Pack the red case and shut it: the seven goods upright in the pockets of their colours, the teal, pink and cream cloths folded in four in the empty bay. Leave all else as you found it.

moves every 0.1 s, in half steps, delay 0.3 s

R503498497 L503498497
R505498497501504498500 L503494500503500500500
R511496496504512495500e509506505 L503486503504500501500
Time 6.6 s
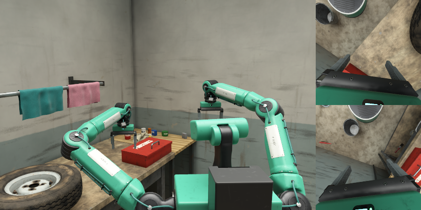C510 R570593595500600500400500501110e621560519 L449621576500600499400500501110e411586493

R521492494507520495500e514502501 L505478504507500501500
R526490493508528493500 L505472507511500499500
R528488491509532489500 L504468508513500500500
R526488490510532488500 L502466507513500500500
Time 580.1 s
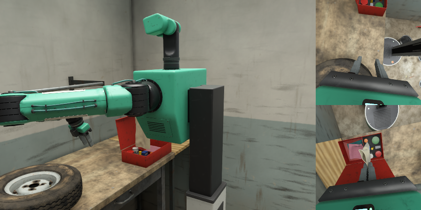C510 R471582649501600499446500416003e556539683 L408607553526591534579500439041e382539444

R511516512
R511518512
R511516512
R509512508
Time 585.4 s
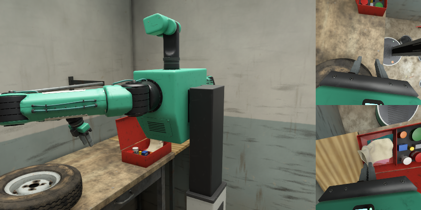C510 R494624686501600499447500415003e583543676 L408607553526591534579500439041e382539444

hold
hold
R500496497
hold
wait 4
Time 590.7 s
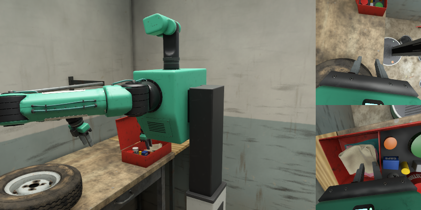C510 R480650662515595527454531417025e551561681 L408607553526591534579500439041e382539444

R493444484
R493446484
R493456487e486482504
R495468491
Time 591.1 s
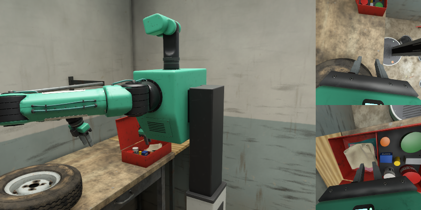C510 R478641659515595527454531417025e550559682 L408607553526591534579500439041e382539444

R497482495
hold
hold
hold
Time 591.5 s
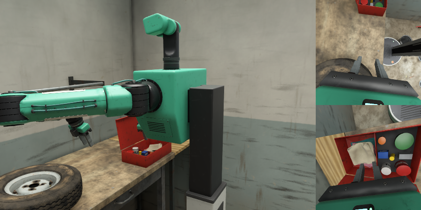C510 R477632657515595527454531417025e549555683 L408607553526591534579500439041e382539444

hold
hold
R503500500
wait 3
R512504504495498503509
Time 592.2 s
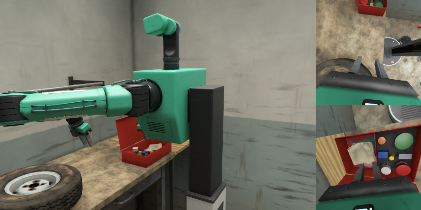C510 R477631657515595527454531417025e549555683 L408607553526591534579500439041e382539444

R524510512491496505526
R536516519485492509500
R544520522481490511519
R547524525478490511500
R544524525480492509503
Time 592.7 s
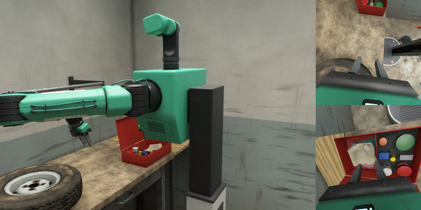C510 R479633658513596524454527415050e554554682 L408607553526591534579500439041e382539444

R535526520484494507500
R527530514488494506500
R521532509491494505500
R519532505492496504500
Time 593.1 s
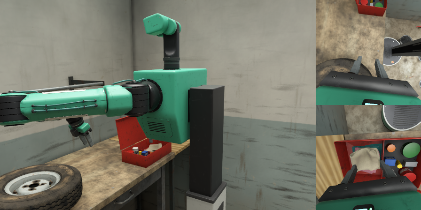C510 R488638664504599509459510409072e570550680 L408607553526591534579500439041e382539444

R515528504496498502500
R510526503497498500500
R506522499
R501520498
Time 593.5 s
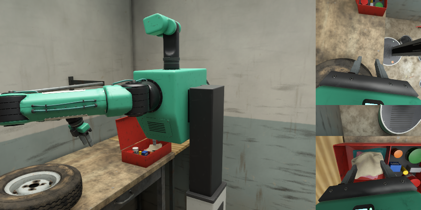C510 R493645667500600501463501407072e576549678 L408607553526591534579500439041e382539444

R501518498
R501518498
R500518497
R500518497
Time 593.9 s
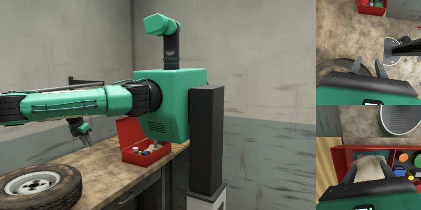C510 R494651667500600500464500407072e575550678 L408607553526591534579500439041e382539444

R501514498
R503508497500500500505
hold
R501500498
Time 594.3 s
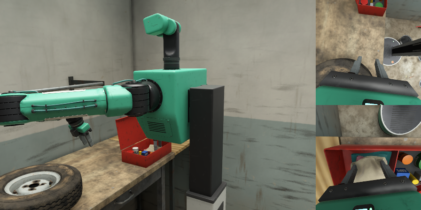C510 R494655667500600500464500407072e573552678 L408607553526591534579500439041e382539444

hold
R501498498502500501505
hold
R501498498500500500504
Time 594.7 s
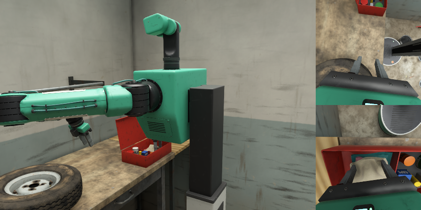C510 R494657667500600500464500407077e573553678 L408607553526591534579500439041e382539444

hold
hold
hold
R500486497
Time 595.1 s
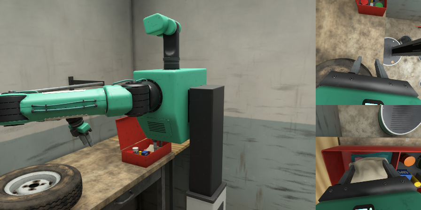C510 R494657667500600500464500407086e573553678 L408607553526591534579500439041e382539444

R500472497
R500460497
R495452493499498502493
R480450484499492502500
R464454471500484500493
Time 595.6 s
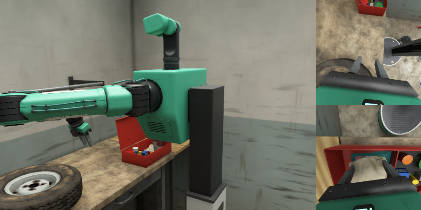C510 R494654667500600500464500407086e574552678 L408607553526591534579500439041e382539444

R451462458500478500500
R444470452500476500493e443508516
R445482453500478500500e436510515
R448492456500480500493e437520511
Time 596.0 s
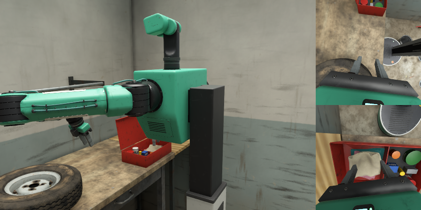C510 R490644664499600500470500405072e574550679 L408607553526591534579500439041e382539444

R453504457500480500500e437524508
R454510458500480500493
R456510459500482500500
R457510460500484500493
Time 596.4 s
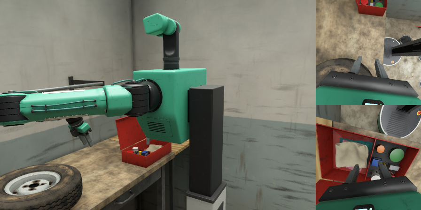C510 R478640654500600500486500401058e562553681 L408607553526591534579500439041e382539444

R464508468500486500500
R476504478500490500493
R490500490
R500498497500500503493
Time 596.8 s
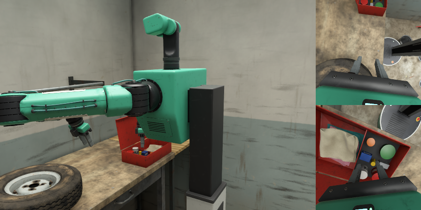C510 R468642645500600500500500400044e549558682 L408607553526591534579500439041e382539444

hold
R503500497500500500500
hold
hold
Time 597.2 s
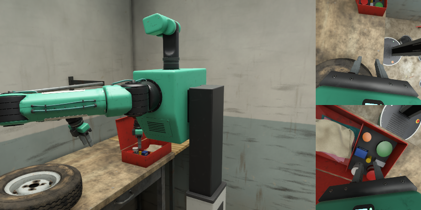C510 R464643643500600500505500400030e545559682 L408607553526591534579500439041e382539444

hold
hold
R501500498500506500500
R501502498500514500503
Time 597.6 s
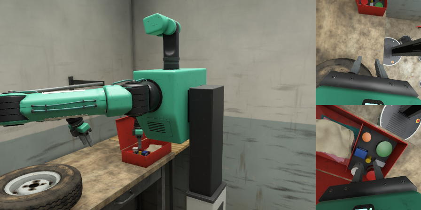C510 R464643643500600500505500400030e544559682 L408607553526591534579500439041e382539444

R501504498500520500500
R500506497500524500500
R500506497500526500500
R500506497500528500505
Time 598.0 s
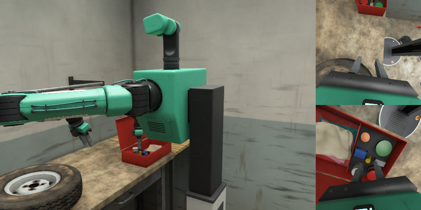C510 R464644642500600500498500400033e544560682 L408607553526591534579500439041e382539444

R500506497502528501500
R501506496502528501500
R501506496500526500500
R500506497500526500504
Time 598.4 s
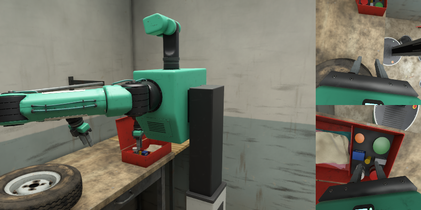C510 R464645642500600499480499402038e544561681 L408607553526591534579500439041e382539444

R500508497500524500500
R503510497500518500500
R503510497500512500500
R500512497
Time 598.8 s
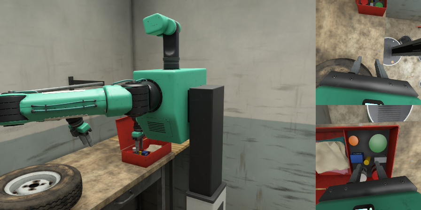C510 R464647642500600500458500409042e544563681 L408607553526591534579500439041e382539444

R500512497500504500500
R501512498
R501510498
R501506498502502501500
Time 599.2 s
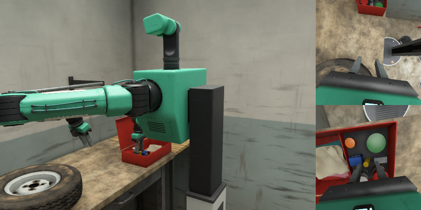C510 R464650641500600500451500413042e543565680 L408607553526591534579500439041e382539444

R503502500
R503500500500500500500
hold
R501498498
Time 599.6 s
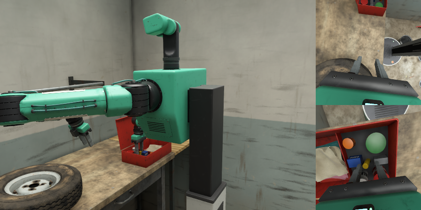C510 R464652641500600500450500414042e543566680 L408607553526591534579500439041e382539444

hold
hold
R501498498500500500497
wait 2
R501498498500500500497
hold
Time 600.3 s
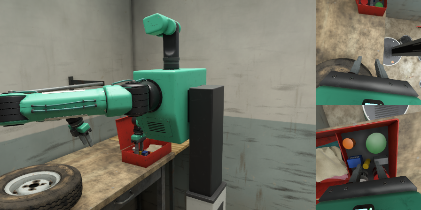C510 R464652641500600500450500414039e543566680 L408607553526591534579500439041e382539444

hold
R503500500500500500497
hold
R501500498500500500497
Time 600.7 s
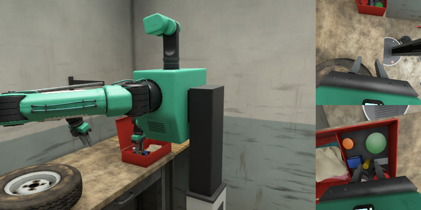C510 R464652641500600500450500414036e543566680 L408607553526591534579500439041e382539444

R501498498
R501498498500500500497
hold
R501500498502500501497
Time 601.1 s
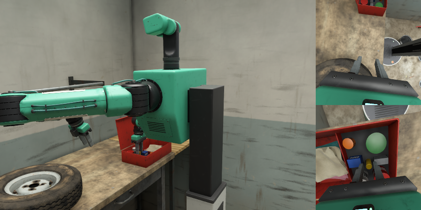C510 R464653641500600500450500414030e543566680 L408607553526591534579500439041e382539444

hold
R503498497500500500497
hold
R501498498500500500497
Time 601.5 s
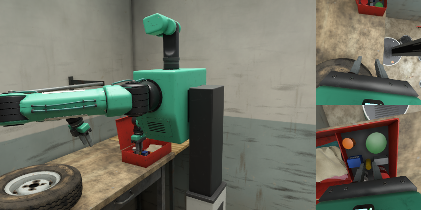C510 R464653641500600500450500414024e543566680 L408607553526591534579500439041e382539444

hold
R503498500500500500497
hold
hold
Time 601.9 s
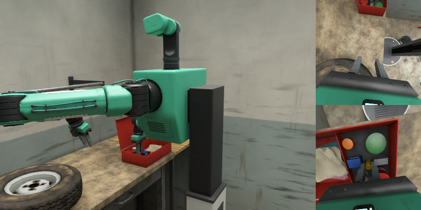C510 R464653641500600500450500414018e543566680 L408607553526591534579500439041e382539444

R501498498500500500496
R501498498500500500509
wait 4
R501498498500500500510
R501498498500500500505
hold
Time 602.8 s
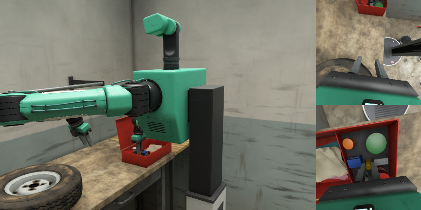C510 R464653641500600500450500414017e543566680 L408607553526591534579500439041e382539444

hold
R501500498500500500507
hold
hold
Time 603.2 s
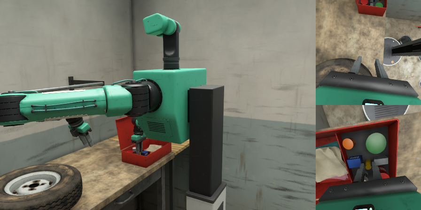C510 R464653641500600500450500414022e543566680 L408607553526591534579500439041e382539444

hold
R503494500
R503488500
R501480498
R501470498
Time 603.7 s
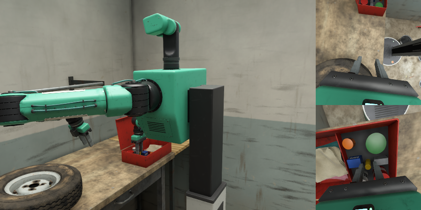C510 R464653641500600500450500414029e543567680 L408607553526591534579500439041e382539444

R503462500
R507454498
R513450497
R518452497
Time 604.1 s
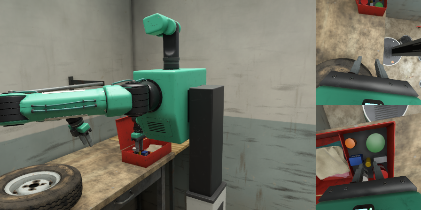C510 R464648641500600500450500414029e543565680 L408607553526591534579500439041e382539444

R517464495
R508482496
Re495490503
hold
